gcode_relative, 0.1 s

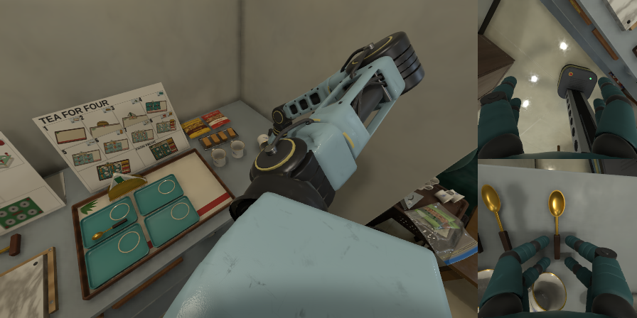R 141 -611 824, 0 0 -100, 43 90 0, 21, tips 19 -19 131, 19 19 131, -19 19 131, -19 -19 131. L 346 330 1032, 0 0 -100, 22 -98 0, 112, tips 19 66 131, 19 -66 131, -19 -66 131, -19 66 131. Base. Head -67 49. Camera 82 -72 1399, 26 -60 -75, -92 -40 0

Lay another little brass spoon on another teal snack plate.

T1 G91 G1 X-0.1 Y-0.4 Z-0.6 A0.0 B0.0 C0.0 S22.0
